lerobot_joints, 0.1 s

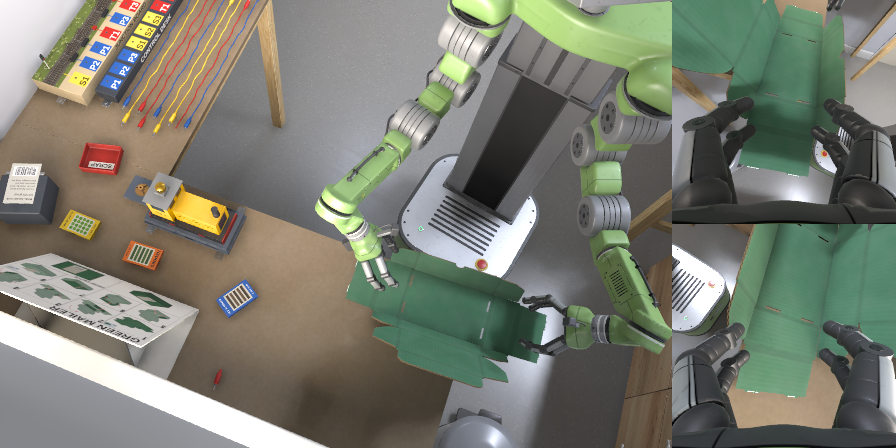R joints 6 3 78 26 91 -138 24, 557 -94 899, -2 60 -80, 83 46 32, 87, tips 19 -52 147, 18 52 146, -18 51 146, -18 -52 147. L joints 34 -9 73 50 123 -159 87, 500 258 919, 23 -72 -66, -91 -40 12, 78, tips 18 52 148, 18 -42 147, -18 -43 147, -18 42 147. Torso joints 622. Base. Camera 1019 27 2281, -33 -19 -92, -55 84 2
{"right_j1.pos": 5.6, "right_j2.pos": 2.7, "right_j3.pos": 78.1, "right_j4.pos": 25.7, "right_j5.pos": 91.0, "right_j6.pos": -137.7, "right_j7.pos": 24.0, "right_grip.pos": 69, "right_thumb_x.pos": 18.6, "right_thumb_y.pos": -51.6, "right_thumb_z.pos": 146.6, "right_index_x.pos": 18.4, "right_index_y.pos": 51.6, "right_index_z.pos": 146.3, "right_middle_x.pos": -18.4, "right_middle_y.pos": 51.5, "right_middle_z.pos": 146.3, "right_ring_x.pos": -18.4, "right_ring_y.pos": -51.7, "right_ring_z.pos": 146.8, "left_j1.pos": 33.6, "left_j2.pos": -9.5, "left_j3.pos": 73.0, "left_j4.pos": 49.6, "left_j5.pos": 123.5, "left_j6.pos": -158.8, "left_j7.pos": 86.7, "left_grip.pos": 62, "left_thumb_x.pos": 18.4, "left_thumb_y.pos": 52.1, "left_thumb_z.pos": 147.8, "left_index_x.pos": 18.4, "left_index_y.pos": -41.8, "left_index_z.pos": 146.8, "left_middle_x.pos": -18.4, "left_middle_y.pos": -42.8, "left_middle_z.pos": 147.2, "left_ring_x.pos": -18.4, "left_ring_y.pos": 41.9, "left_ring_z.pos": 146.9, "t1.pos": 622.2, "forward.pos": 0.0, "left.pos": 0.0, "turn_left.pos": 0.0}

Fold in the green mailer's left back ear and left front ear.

{"right_j1.pos": 7.7, "right_j2.pos": 13.1, "right_j3.pos": 69.2, "right_j4.pos": 17.8, "right_j5.pos": 94.5, "right_j6.pos": -137.7, "right_j7.pos": 31.8, "right_grip.pos": 69, "right_thumb_x.pos": 18.6, "right_thumb_y.pos": -52.3, "right_thumb_z.pos": 147.0, "right_index_x.pos": 18.4, "right_index_y.pos": 51.0, "right_index_z.pos": 146.6, "right_middle_x.pos": -18.4, "right_middle_y.pos": 51.0, "right_middle_z.pos": 146.5, "right_ring_x.pos": -18.4, "right_ring_y.pos": -51.6, "right_ring_z.pos": 146.1, "left_j1.pos": 34.9, "left_j2.pos": -3.1, "left_j3.pos": 68.5, "left_j4.pos": 43.2, "left_j5.pos": 118.8, "left_j6.pos": -156.2, "left_j7.pos": 70.5, "left_grip.pos": 72, "left_thumb_x.pos": 18.4, "left_thumb_y.pos": 54.1, "left_thumb_z.pos": 146.4, "left_index_x.pos": 18.4, "left_index_y.pos": -53.3, "left_index_z.pos": 146.5, "left_middle_x.pos": -18.4, "left_middle_y.pos": -54.0, "left_middle_z.pos": 146.9, "left_ring_x.pos": -18.4, "left_ring_y.pos": 53.4, "left_ring_z.pos": 146.6, "t1.pos": 621.9, "forward.pos": 0.0, "left.pos": 0.0, "turn_left.pos": 0.0}
